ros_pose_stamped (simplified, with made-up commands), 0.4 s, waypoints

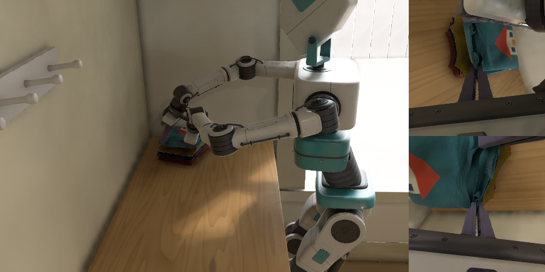R 702 -121 91, 43 -16 -89, 17 98 -9, 5. L 569 -96 91, 27 -59 -76, -14 -80 58, 6. Base. Camera 81 1556 887, 23 -89 -40, -97 -24 -4
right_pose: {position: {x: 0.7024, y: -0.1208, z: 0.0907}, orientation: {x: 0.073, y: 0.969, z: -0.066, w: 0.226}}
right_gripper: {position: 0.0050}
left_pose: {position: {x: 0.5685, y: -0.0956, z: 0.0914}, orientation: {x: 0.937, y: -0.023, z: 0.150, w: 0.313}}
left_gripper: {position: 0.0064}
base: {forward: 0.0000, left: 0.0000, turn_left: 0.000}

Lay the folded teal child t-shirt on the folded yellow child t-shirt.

right_pose: {position: {x: 0.7032, y: -0.1207, z: 0.0896}, orientation: {x: 0.073, y: 0.969, z: -0.065, w: 0.226}}
right_gripper: {position: 0.0301}
left_pose: {position: {x: 0.5685, y: -0.0955, z: 0.0904}, orientation: {x: 0.938, y: -0.023, z: 0.150, w: 0.313}}
left_gripper: {position: 0.0311}
